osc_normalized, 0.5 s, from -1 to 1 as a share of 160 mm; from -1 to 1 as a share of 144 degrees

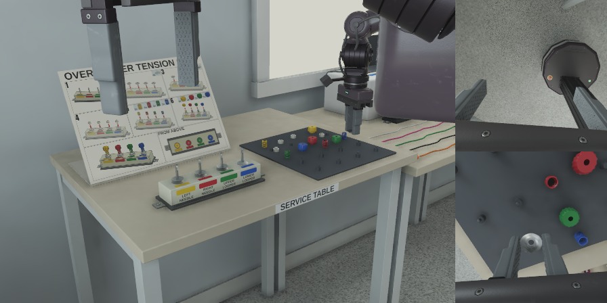R 268 -524 914, 0 0 -100, 67 -74 0, 26. L 285 392 1221, 0 0 -100, 0 -100 0, 110. Base. Camera 37 742 1308, 42 -84 -34, -90 -43 -3

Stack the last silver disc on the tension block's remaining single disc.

[0.394, 0.617, 0.107, 0.000, -0.001, -0.001, 0.99, 0.003, 0.003, -0.002, 0.000, 0.000, 0.000, -1.00, 0.000, 0.000, 0.000]
